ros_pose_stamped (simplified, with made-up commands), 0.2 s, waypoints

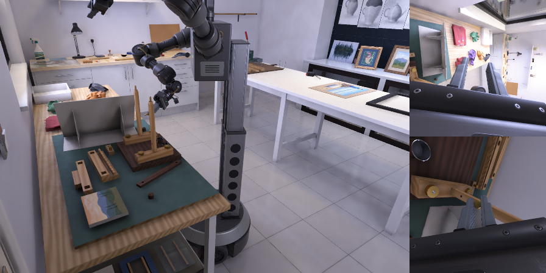R 368 77 203, 62 54 -57, 14 64 76, 13. L 551 281 718, 60 -62 -50, 1 -63 78, 34. Base. Camera 218 1499 736, -10 -90 -43, -99 10 1
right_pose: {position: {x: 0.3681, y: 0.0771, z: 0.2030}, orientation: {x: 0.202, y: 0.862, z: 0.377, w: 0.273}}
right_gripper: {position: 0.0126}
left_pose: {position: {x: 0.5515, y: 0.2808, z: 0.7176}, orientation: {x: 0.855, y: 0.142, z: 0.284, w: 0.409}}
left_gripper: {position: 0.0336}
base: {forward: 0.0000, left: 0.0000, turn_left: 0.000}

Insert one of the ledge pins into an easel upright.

right_pose: {position: {x: 0.3637, y: 0.0859, z: 0.1968}, orientation: {x: 0.360, y: 0.823, z: 0.396, w: 0.191}}
right_gripper: {position: 0.0001}
left_pose: {position: {x: 0.5512, y: 0.2812, z: 0.7177}, orientation: {x: 0.855, y: 0.142, z: 0.285, w: 0.409}}
